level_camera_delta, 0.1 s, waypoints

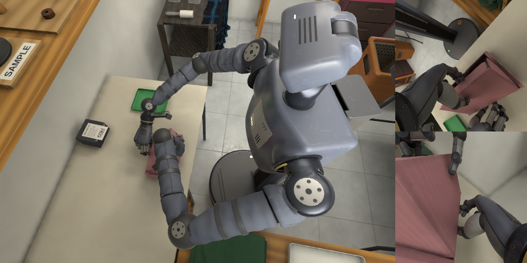R -280 973 371, -7 95 -30, -22 -31 -93, 30, tips 15 24 125, 24 70 126, 6 69 126, -10 40 66, -21 39 60. L -166 896 338, -50 80 33, -82 -56 12, 43, tips 15 -17 125, 24 -74 125, 6 -75 125, -10 -40 66, -21 -40 60. Base. Camera 1031, -4 90 43, 100 4 0

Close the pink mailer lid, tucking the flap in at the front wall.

R500501500500500501501t500500500i501500499r500500499l501500499 L504519500500500503498t501498499i499501500m500500500r500500499l499500500
